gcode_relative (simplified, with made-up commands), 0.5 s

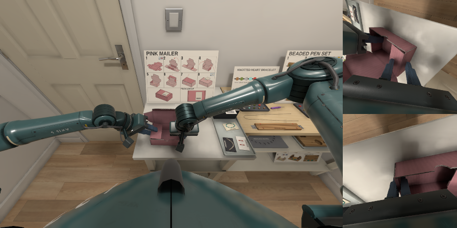R 408 -53 17, 26 -3 -97, 1 100 -3, 7. L 414 89 51, 27 -59 -76, 1 79 -61, 31. Base. Head 0 46. Camera 109 0 477, 70 0 -72, 0 -100 0

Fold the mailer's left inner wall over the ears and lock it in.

T1 G91 G1 X0.0 Y0.0 Z0.0 A0.0 B0.0 C0.0 S5.9
T2 G91 G1 X-0.3 Y-3.4 Z-12.3 A20.7 B-0.4 C0.1 S23.9
